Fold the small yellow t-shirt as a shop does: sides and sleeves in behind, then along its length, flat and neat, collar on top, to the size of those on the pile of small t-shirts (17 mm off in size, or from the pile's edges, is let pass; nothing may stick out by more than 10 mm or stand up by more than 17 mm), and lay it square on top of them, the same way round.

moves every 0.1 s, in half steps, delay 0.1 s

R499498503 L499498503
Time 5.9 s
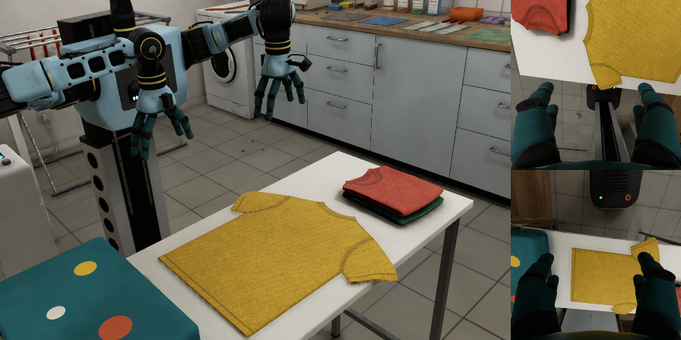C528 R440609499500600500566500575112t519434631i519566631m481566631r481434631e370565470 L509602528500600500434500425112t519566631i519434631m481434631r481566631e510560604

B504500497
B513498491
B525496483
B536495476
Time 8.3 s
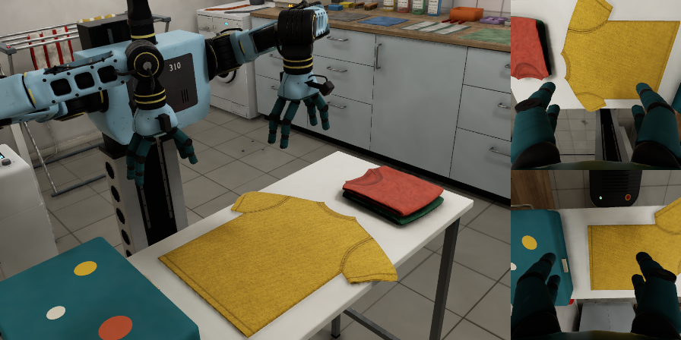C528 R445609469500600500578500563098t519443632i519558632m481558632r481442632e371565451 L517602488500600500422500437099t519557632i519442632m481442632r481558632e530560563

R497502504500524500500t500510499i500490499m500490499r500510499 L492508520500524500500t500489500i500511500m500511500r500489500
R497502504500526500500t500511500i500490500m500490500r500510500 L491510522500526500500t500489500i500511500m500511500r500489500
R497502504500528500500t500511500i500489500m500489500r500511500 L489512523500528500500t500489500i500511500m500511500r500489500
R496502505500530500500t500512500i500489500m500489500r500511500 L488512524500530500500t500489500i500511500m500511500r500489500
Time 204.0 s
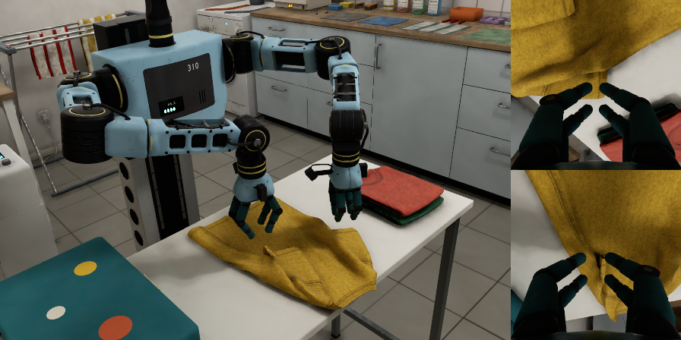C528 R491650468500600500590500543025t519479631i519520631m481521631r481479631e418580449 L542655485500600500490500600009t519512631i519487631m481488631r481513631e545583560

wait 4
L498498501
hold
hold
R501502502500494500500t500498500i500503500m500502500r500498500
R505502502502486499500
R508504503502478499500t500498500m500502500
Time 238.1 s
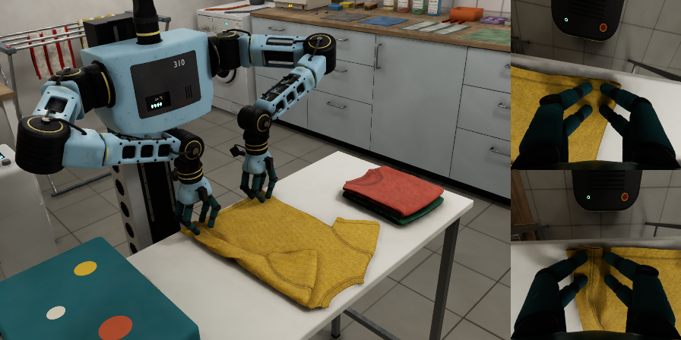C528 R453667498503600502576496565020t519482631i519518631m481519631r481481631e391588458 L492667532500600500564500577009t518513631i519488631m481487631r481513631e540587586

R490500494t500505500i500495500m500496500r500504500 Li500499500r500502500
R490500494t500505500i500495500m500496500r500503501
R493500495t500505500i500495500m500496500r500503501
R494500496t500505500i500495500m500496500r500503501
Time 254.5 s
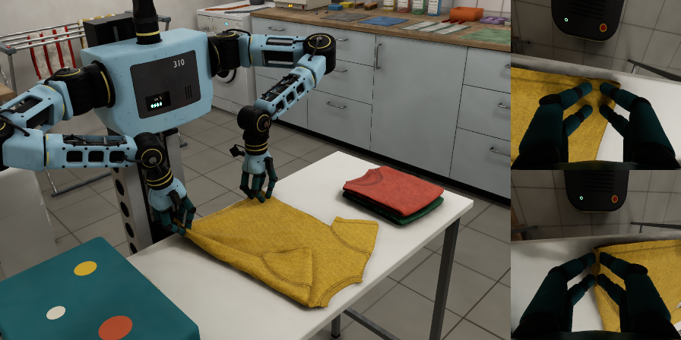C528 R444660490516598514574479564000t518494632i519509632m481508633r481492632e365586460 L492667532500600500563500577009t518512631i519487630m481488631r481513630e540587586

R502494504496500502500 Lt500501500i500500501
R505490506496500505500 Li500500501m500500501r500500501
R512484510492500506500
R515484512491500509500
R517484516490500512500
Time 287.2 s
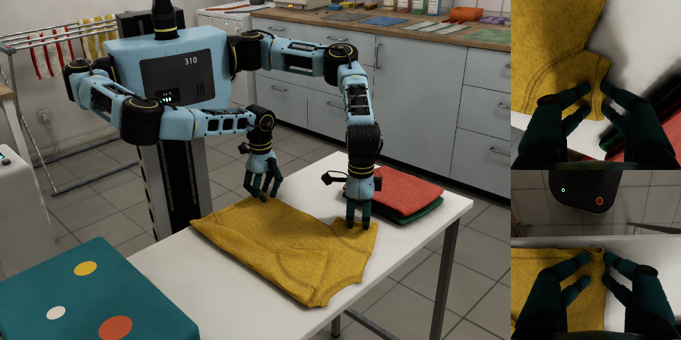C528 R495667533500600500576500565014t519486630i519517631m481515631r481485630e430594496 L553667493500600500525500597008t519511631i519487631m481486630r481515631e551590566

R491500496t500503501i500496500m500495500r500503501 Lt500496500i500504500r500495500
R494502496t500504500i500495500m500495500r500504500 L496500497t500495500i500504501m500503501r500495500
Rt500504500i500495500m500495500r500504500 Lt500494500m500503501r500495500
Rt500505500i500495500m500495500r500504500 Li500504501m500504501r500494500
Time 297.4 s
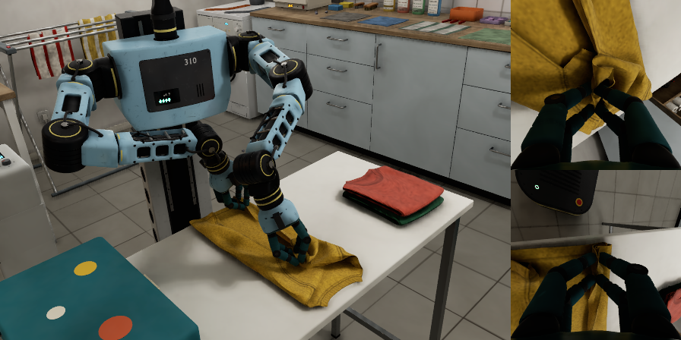C528 R479664519528593525570462561000t519494631i519509632m481506632r481492631e393599480 L512662457535593487593467515000t518503629i519491632m481492632r481505631e516589534

R501500502
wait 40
R498500501494500505500 L496498502502502508500
R496498500490500512500t500527482i500460468m500461467r500539469e525484501 L494498501505502515500t500476484i500541467m500540467r500463469
R495498498486500516500t500511493i500478487m500480486r500520487 L491498500506502521500t500492494i500522486m500521486r500482488
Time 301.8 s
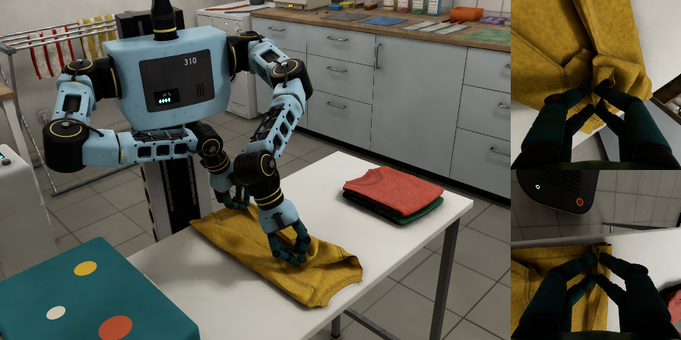C528 R478664519525594522571467562000t519494631i519509632m481506632r481492632e394598480 L511662457531594489595471514000t518503629i519491632m481492632r481505631e516589535

R495498498485500519500t500494499i500501498m500503497r500498498 L489500501507504523500t500509501i500499498m500498498r500505499
R494498496483500520500t500490500i500507499m500510499r500492500 L488500499508504525500t500513502i500493499m500492499r500511501
R494498496483500520500t500489501i500508500m500511500r500490501 L487500500506504526500t500514502i500491499m500491499r500513501
R494498496482500518500r500491501 L487500500507502528500i500492500m500492500
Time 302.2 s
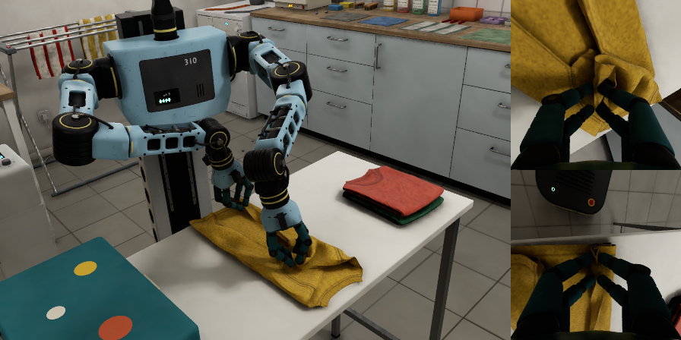C528 R477664518516598514574479564012t519486631i519513631m481513631r481487631e400594481 L509662457519598492598482511011t518514631i519487631m481487631r481513631e516591534

R493498495482500518500t500498500i500503500m500504500r500496500 L487500502506502530500t500503500i500497500m500497500r500504500
R491498496481502521500m500501500 L487500502507502532500t500499500
R491498496481500521500t500501500m500499500r500501500 L487500502507502535500t500495499i500508498m500508498r500492498
R491498496481500521500 L487500502507502535500t500488495i500519492m500519492r500481492
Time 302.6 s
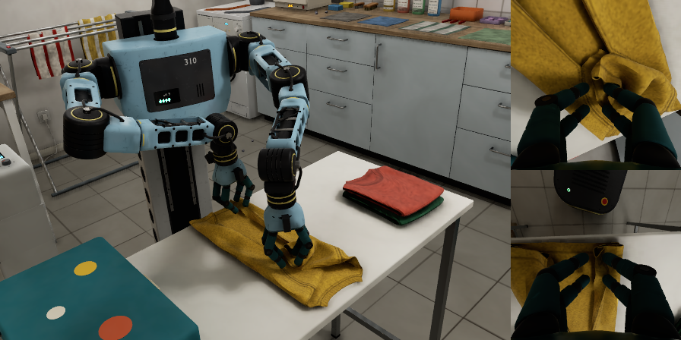C528 R476664517505600504576493565017t519483631i519516631m481517631r481483631e406592482 L507663457501600496599499510016t518516631i519484631m481484631r481516631e514593534

R490498494483500520500 L487500502506502533500t500482492i500528486m500528486r500472486
R489498492484500517500 L485500501504500525500t500503501i500494502m500494502r500505502
R487498491488500515500 L480498501501500520500t500508504
R484498490488500513500 L476498501498500514500r500510504
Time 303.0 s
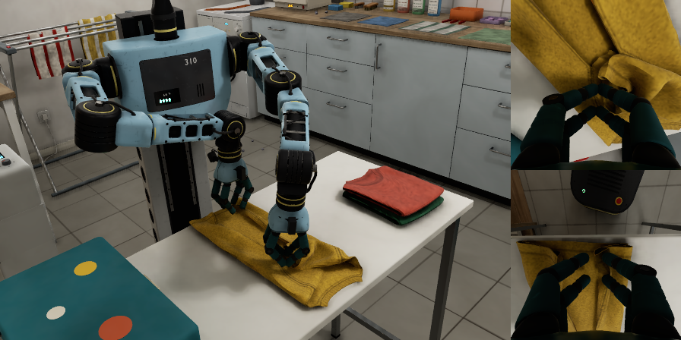C528 R474664515495600496576507565017t519483631i519516631m481517631r481484631e411590484 L504663456485599499598515510006t518513630i519491629m481490629r481510629e510595533

R483498488490500512500 L476498501497500513500m500494502
R483498488490500512500e508486503 L477498503499500512500
R485496488492500511500 L477494503498500510500
R487482491496500505500 L479482502496496502500
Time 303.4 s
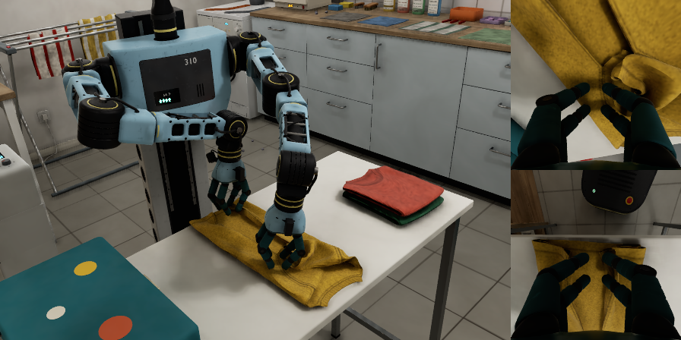C528 R471664513489599490575515564017t519483631i519516631m481517631r481484631e413588484 L500663456478598498597522509016t518516631i519484631m481484631r481516631e509596533

R487466493501500497500 L481466503493492495500
R490454494505500493500 L482456505491490487500e554466513
R491448496507500492500 L482450505490490485500e544462511
R491448496507500492500 L482452505489490483500
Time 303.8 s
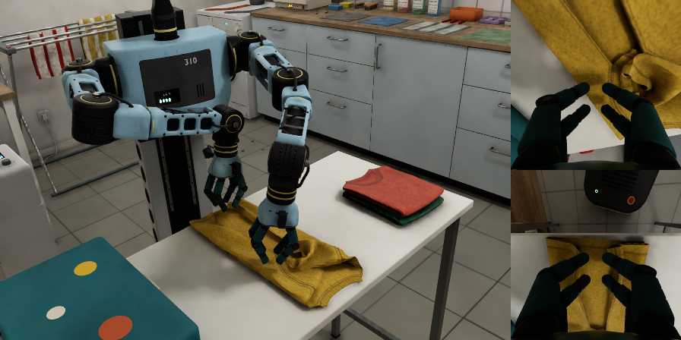C528 R470658511491599492575512565017t519483631i519516631m481517631r481484631e408585482 L498657455484598493598517513016t518516631i519484631m481484631r481516631e517592535

R493450495507500492500 L484452504490490485500
R494464496 L488466504495492489500
L493480504497496495500
R498492501502500499500
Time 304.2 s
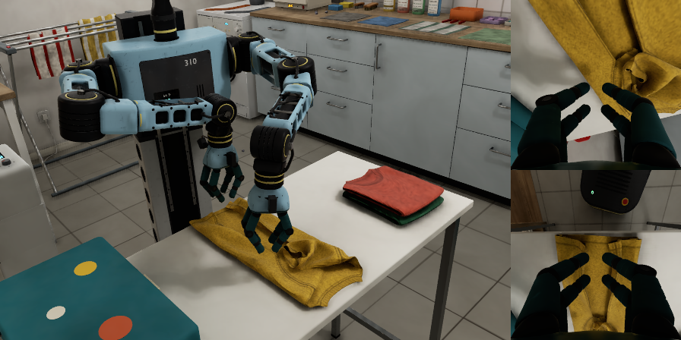C528 R469651511495600495576507565017t519483631i519516631m481517631r481484631e404583481 L496651455491599488598511517016t518516631i519484631m481484631r481516631e520587536

hold
hold
hold
R505502504497500504500t500493500i500507500m500507500r500493500 L513494507501498502500t500512500i500489500m500488500r500512500
R511504508494500505500 L527492509501496506500t500515500i500486500m500485500r500515500
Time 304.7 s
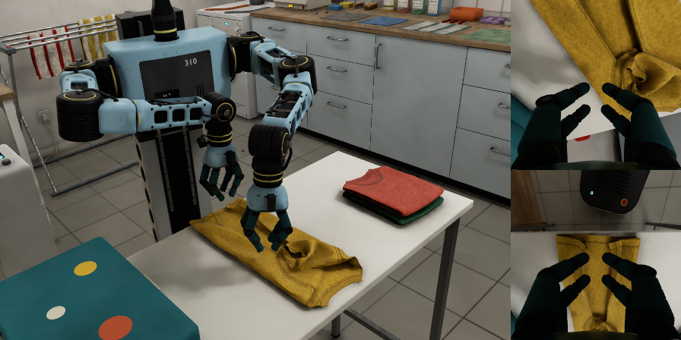C528 R469651511495600496576507565017t519483631i519516631m481517631r481484631e404583481 L496651455491599488598511517017t518516631i519484631m481484631r481516631e520587536

R519506511491500509500m500506500 L544488511503494510500i500487500
R525508514488500513500t500498500 L556488514502494513500
R528510515488500515500e563494526 L562490516503492514500
R529510517486500516500 L567492517504492516500
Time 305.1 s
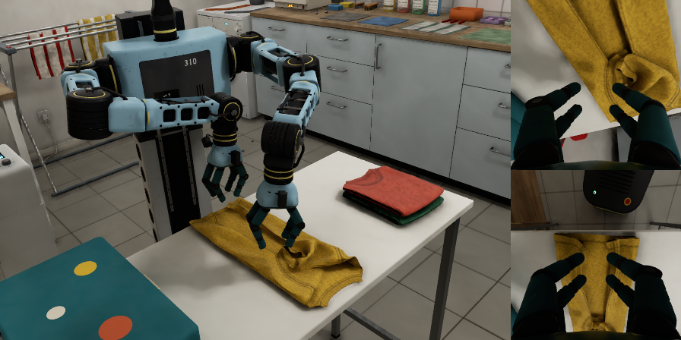C528 R472652512489599491575514565030t519477631i519523631m481523631r481477631e412583484 L503649457486598489597516520044t518531631i519470631m481470631r481530631e525587539

R529510517484500517500 L569496516504490516500
R529510517484500517500 L569500516504490516500
R528510515486500516500 L564506515503490514500
R526510516487500514500 L559508515503492514500
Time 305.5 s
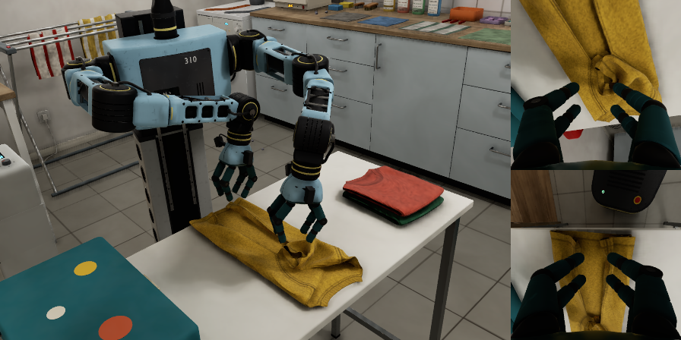C528 R477654514479596483573527563030t519477631i519523631m481523631r481477631e424583490 L514649459478597490594524526045t518531631i519470631m481469631r481531631e530589542

R523508515488500511500 L549510513502494513500
R517506512489500510500 L539510511503494510500
R509510509 L522514509
R502514504 L509520504
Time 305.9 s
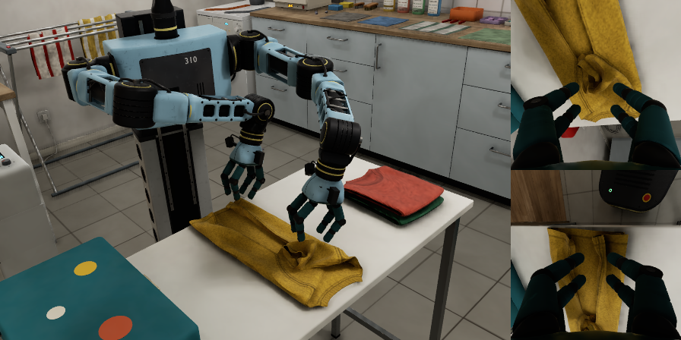C528 R481655516472593477571536560030t519477631i519523631m481523631r481477631e430584496 L522650461471595490591530530045t518531631i519470631m481469631r481531631e531591543

R498520501 L498528501
R497522499 L494534501500500500500
R497526499 L494538501
R497526499 L494538501
